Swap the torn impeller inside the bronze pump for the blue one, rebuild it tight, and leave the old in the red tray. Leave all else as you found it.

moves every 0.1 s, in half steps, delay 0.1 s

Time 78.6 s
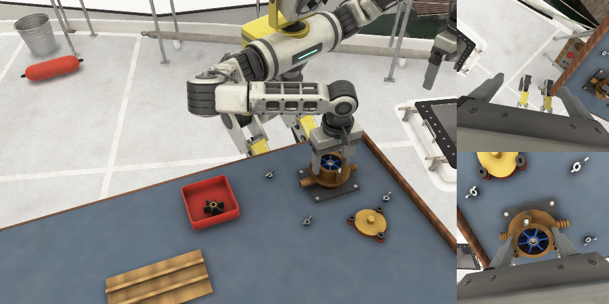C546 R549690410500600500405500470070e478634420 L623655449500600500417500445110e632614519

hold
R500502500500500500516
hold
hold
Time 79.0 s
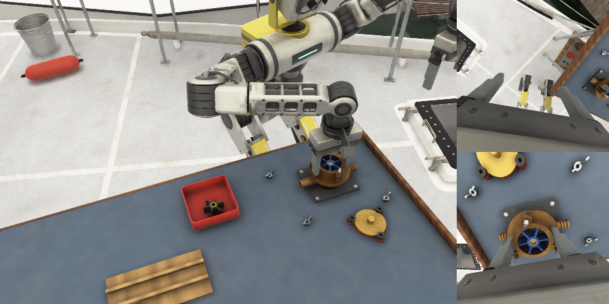C546 R549690410500600500405500470070e478634420 L623655449500600500417500445110e632614519

hold
R498492501
R498476501
R500456500
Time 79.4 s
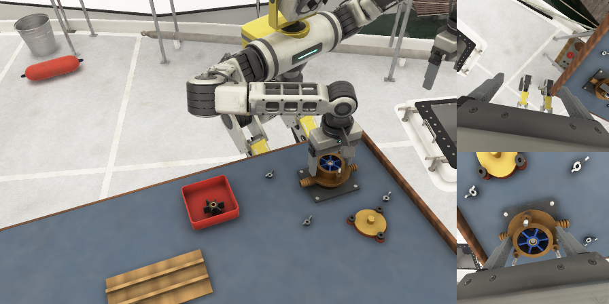C546 R549690410500600500405500470086e478634420 L623655449500600500417500445110e632614519

R503444501
R506440492
R512442477e522474510
R526458452501500502503
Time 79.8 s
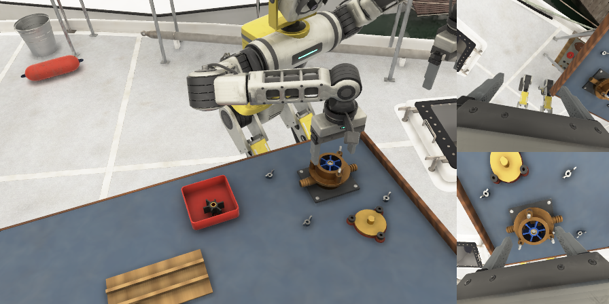C546 R550677409501600500405501470086e479631421 L623655449500600500417500445110e632614519

R544480421
R554500401
R558508393
R555528402497500499500
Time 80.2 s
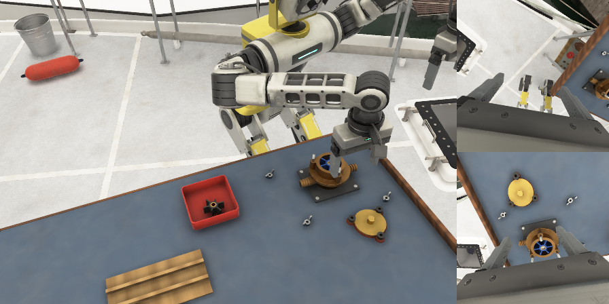C546 R559673392500600501405500470089e492630420 L623655449500600500417500445110e632614519

R545560418
R529578440
R515580468
R506566487e502520493
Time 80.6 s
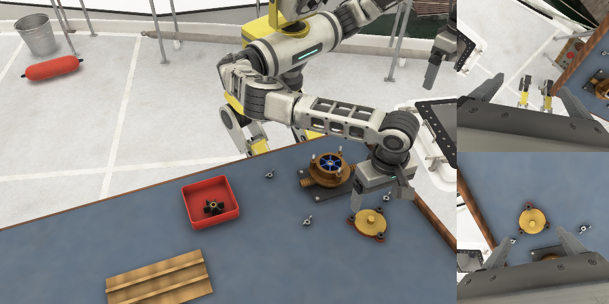C546 R568685376500600501405500470089e509638418 L623655449500600500417500445110e632614519

R501546497e496508495
R500524500e496506495
R500510500
hold
